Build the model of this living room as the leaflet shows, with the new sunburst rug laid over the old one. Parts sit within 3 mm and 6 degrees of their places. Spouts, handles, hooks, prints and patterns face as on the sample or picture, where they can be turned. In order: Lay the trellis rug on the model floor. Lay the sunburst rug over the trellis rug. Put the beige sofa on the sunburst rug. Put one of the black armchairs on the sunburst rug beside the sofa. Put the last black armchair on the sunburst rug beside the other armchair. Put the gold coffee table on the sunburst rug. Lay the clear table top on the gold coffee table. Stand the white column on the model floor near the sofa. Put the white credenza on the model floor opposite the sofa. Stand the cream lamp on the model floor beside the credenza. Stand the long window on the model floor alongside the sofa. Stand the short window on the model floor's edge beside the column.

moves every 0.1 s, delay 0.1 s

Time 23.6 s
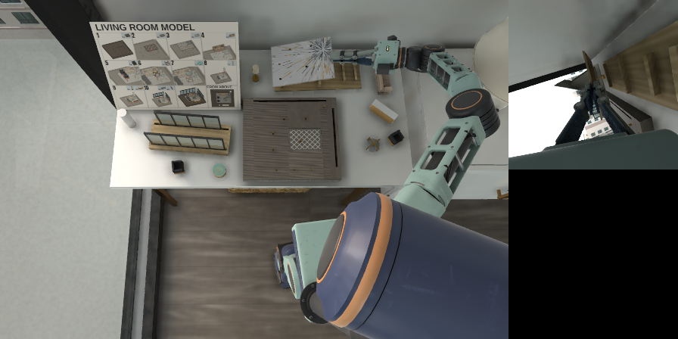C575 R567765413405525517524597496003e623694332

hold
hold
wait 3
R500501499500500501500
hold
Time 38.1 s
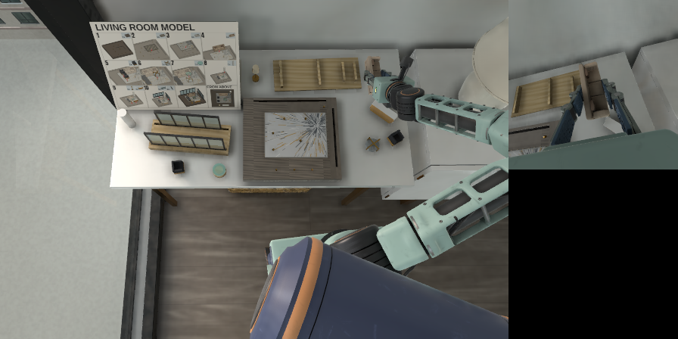C575 R597765396498572570600499503041e625653292

B482535499
B481537499
B480538499
B480538500
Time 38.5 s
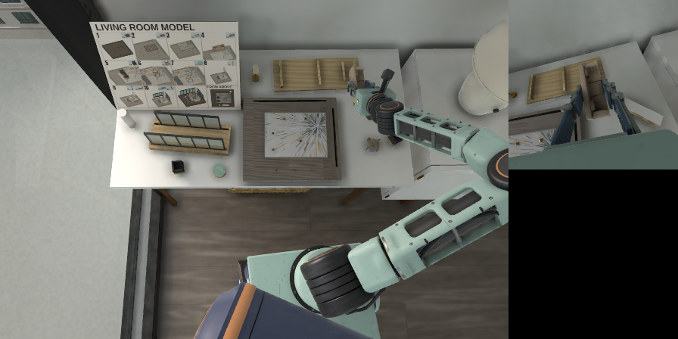C575 R581765386499572570600499503041e607653280

B480538500
B480538500
B480538499
B481537499
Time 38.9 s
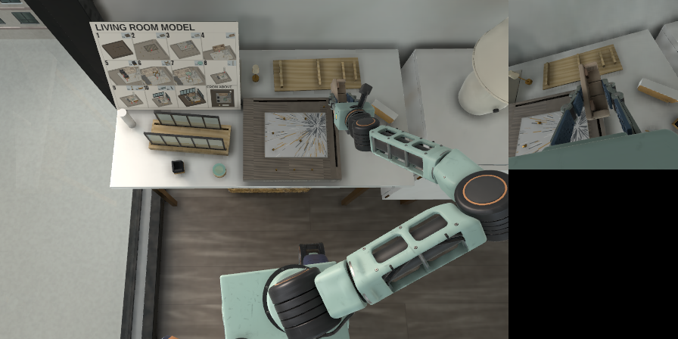C575 R567765376499572570600499503041e596653272

B482536500
B483534500
B483532500
B484529499
